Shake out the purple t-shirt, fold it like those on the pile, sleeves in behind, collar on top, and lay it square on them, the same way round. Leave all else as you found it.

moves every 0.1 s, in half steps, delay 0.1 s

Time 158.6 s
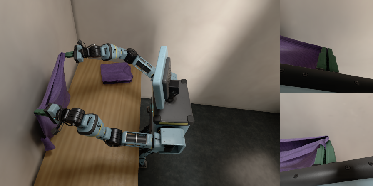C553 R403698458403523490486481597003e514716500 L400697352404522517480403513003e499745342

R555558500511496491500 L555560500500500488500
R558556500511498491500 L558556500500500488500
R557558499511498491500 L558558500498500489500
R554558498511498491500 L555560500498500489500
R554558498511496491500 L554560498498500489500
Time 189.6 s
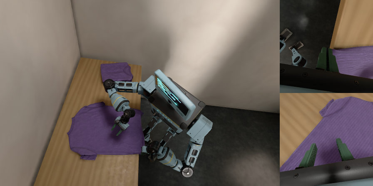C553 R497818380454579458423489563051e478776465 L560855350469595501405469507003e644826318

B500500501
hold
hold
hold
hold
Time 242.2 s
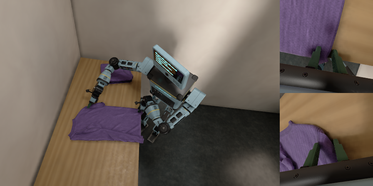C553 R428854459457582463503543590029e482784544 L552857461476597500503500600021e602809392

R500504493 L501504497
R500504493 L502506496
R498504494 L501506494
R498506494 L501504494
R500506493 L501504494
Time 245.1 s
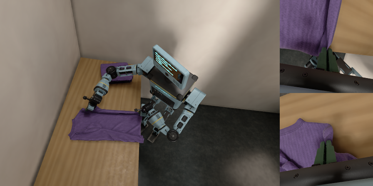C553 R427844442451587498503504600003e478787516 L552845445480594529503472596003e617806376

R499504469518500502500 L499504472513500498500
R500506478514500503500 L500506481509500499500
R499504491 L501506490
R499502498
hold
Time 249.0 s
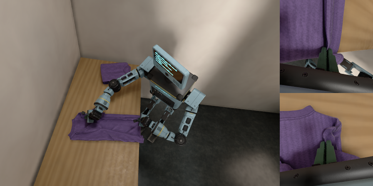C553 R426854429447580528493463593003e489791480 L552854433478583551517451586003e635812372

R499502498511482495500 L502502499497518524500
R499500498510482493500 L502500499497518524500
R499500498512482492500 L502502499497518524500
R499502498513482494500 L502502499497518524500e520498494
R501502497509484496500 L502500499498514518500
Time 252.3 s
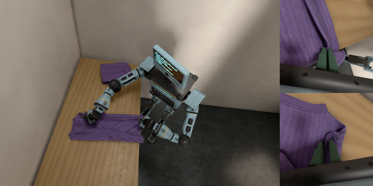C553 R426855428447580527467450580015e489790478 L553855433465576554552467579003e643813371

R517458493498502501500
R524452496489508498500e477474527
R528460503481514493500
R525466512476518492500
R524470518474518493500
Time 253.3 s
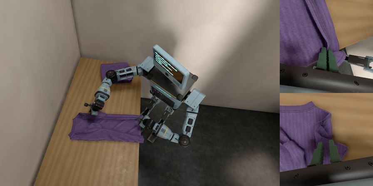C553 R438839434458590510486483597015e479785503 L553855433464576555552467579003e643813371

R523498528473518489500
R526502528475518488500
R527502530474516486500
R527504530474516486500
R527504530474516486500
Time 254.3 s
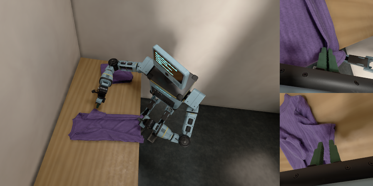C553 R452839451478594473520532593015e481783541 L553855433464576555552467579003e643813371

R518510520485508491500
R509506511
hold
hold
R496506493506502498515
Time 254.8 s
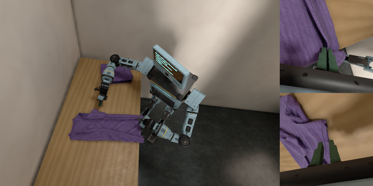C553 R456841456482591463528540587015e483779550 L553855433464576554552467579003e643813371

R492512488512506497500
R490520485518508495500
R491526482523510495500e485524441
R492532484524510494500
R493534486523510495500
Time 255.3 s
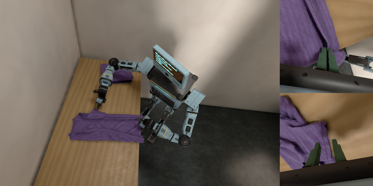C553 R455846453484596477534528590030e481784540 L553855433465576554552467579003e643813371

R494536487517506496500
R493538490509504499500
R496534493
R498526497500500500500
R499514498
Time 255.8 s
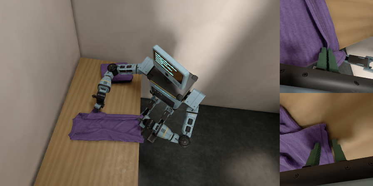C553 R453856450486598490540515590030e480790528 L553855433464576554552467579003e643813371

hold
R500500500
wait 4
R500498500
hold
hold
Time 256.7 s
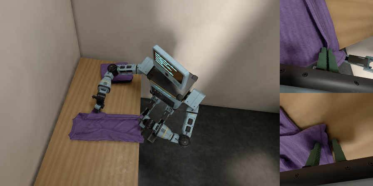C553 R453857450486598490540515590030e480791528 L553855433464576554552467579003e643813371

hold
R499500498500500500470
hold
R499500496
R498500494
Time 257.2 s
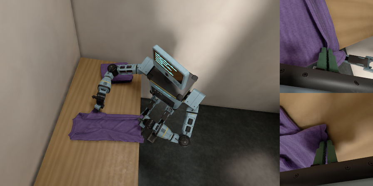C553 R452857449486598490540515590002e480791528 L553855433464576554552467579003e643813371

R497502495
R497502495
hold
R498502497
hold
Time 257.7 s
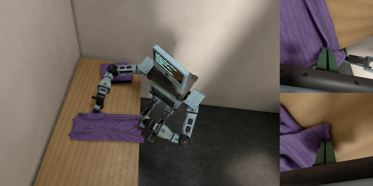C553 R452857448486598490540515590002e480792526 L553855433464576554552467579003e643813371

hold
hold
R500492500503498501500
R502484499504494502500
R501474494508490504500
R500468493511490505500
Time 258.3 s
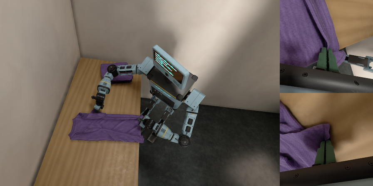C553 R452856448485599491538514591002e480791526 L553855433464576554552467579003e643813371

R500466488511488505500
R499468484512488507500
R500470481512488507500
R500472478511488505500
R501474476509488503500
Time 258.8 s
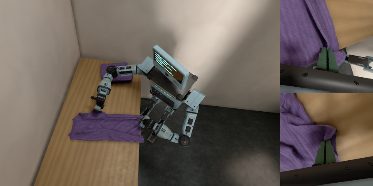C553 R452847444480598499527506596002e479789519 L553855433464576554552467579003e643813371

R501478473509490503500
R502484477508492504500
R501488483505494504500
R499494491
hold
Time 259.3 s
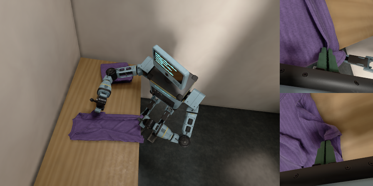C553 R452841438477597505518500598002e479787510 L553855433464576554552467579003e643813371

R500500500500498500500
hold
hold
hold
hold
R500506507499504498500
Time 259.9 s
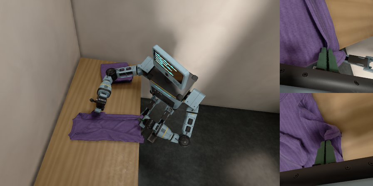C553 R452841437477597505517499598002e479787510 L553855433464576554552467579003e643813371

R499514517496508498500
R498522526491510497500
R498526530487512494500
R502526532486514493500
R504526531486516493500
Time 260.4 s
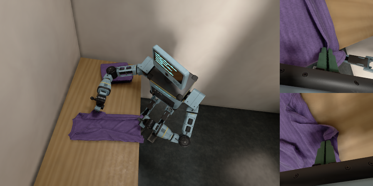C553 R452846443480598499526506596002e479789517 L553855433464576554552467579003e643813371

R504528528485518491500
R502528525485518491500
R502526518491512494500
R502522511496504498500
R502512503
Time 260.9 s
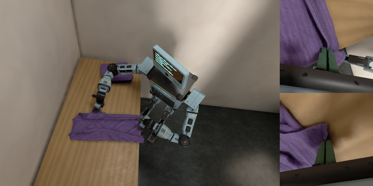C553 R453853450486599490540515591002e480790528 L553855433464576554552467579003e643813371

hold
hold
R500500500500500500535
hold
hold
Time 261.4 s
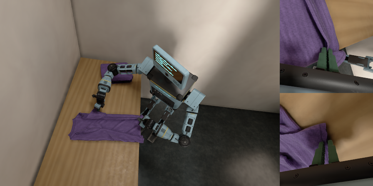C553 R453854450486598490540515590017e480791529 L553855433464576554552467579003e643813371

hold
hold
hold
R499508498503502501500
R498514494506504498500
R497516492506504498500
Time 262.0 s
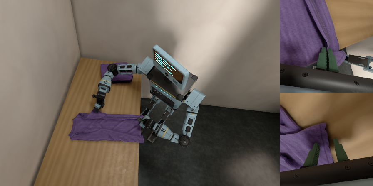C553 R453855450486599491540514590037e480791528 L553855433464576554552467579003e643813371

R498514494507504500500
R499510498
hold
hold
R500500500
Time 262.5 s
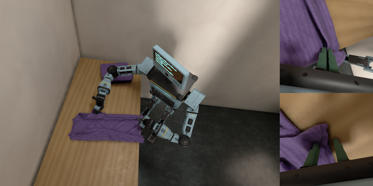C553 R452858449486599495543510590037e480793524 L553855433464576554552467579003e643813371

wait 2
R499500498500500500464
hold
R498500497
R498500494
R498500494
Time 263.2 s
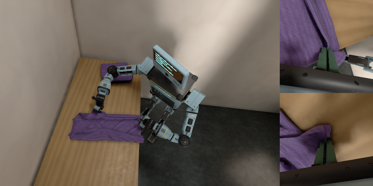C553 R452858448486599495543510590003e480793524 L553855433464576554552467579003e643813371

R497502495e499494496
R497502495
hold
R498502497
R498500497
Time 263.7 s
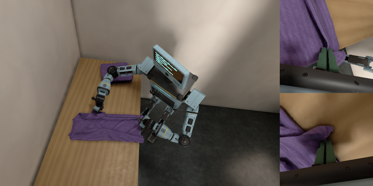C553 R451858447486599495543510590003e480792522 L553855433465576554552467579003e643813371

hold
hold
R501488497501496502500
R501476497505492504500
R499462491512486507500
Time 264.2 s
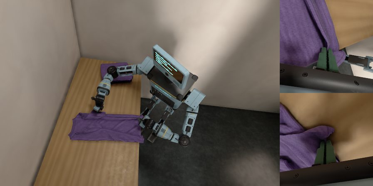C553 R451856446485599496541510591003e480792522 L553855433464576554552467579003e643813371

R501454483514482507500
R501452473514482507500
R501458468514482507500
R501464461516482506500
R500468457516480506500
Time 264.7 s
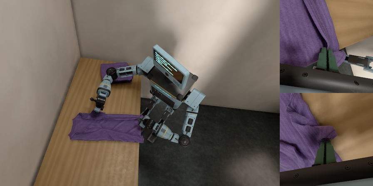C553 R451845440479598506525500597003e479788513 L553855433464576554552467579003e643813371

R503474453513480506500
R501482451513482506500
R500488450515482505500
R502494448515482505500
R503500446515482505500
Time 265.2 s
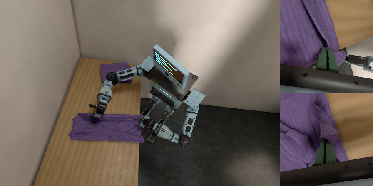C553 R452839427473595515507486599003e481786495 L553855433464576554552467579003e643813371

R502506448515482505500
R502512448515480505500
R501518451518480505500
R502526456519480504500
R502532460518480502500
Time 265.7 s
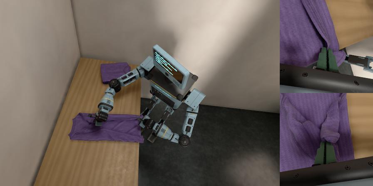C553 R452843413466591525491471595003e489784475 L553855433464576554552467579003e643813371

R501530473514482503500
R500524486511486502500
R501514494
hold
hold
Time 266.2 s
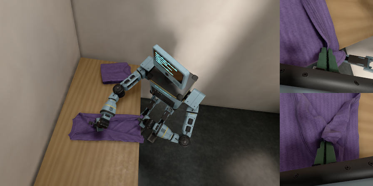C553 R453849407461587529480461590003e499786462 L553855433464576554552467579003e643813371

hold
R499502498503494501500
R497504495506488501500
R497506492509484503500
R498506489509480503500
R497508488509476503500
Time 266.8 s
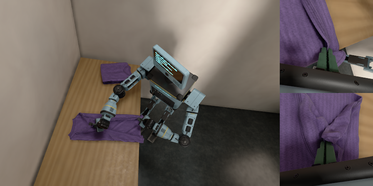C553 R452849407458586530474457586003e501786461 L553855433464576554552467579003e643813371

R495508489512476504500
R495508489512478504500
R497508488509478503500
R496506491508482502500
R498504494507488503500
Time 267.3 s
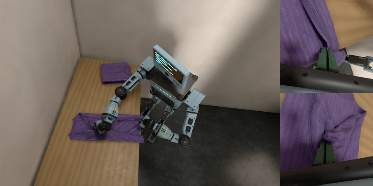C553 R451852403449581528458448574003e504787458 L553855433464576554552467579003e643813371

R501502497504494502500
hold
hold
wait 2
R500500500500500500512 L500500500500500500511
hold
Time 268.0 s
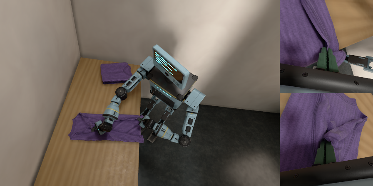C553 R451852403446580528454445570003e505788457 L553855433464576554552467579003e643813371

hold
hold
hold
hold
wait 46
R509484492 L509496492
